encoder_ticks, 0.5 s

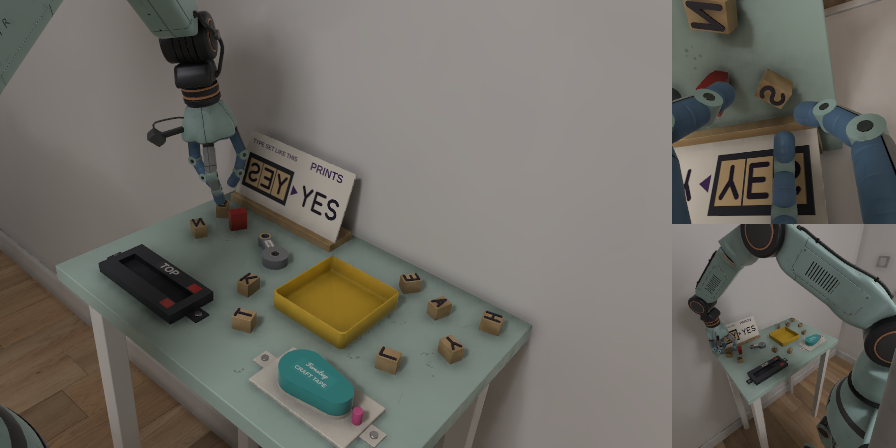R joints -19 43 81 -17 47 -5, 563 155 55, 10 -15 -98, 82 58 -1, 40, tips 0 -49 147, 15 9 147, -15 9 147. Torso joints 272. Base. Camera -147 -479 550, 75 42 -52, 53 -85 7
1832,2539,2969,1852,2583,1994,40,0,-49,147,15,9,147,-15,9,147,272,0,0,2048

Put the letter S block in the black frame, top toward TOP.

1832,2569,2971,1836,2550,2018,40,0,-49,146,14,9,146,-15,9,146,272,0,0,2048
